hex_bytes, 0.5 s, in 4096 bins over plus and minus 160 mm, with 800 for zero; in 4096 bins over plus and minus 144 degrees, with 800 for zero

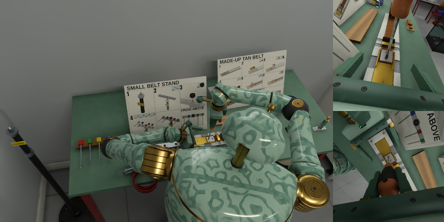R 251 1010 733, 0 100 0, 10 0 99, 33. L 223 1145 722, 89 42 16, 18 0 -98, 110. Base. Camera 1188, 2 79 62, 100 -3 0

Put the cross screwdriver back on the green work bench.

8008037A68008017BCFFB8348057CA80080080000D800800800
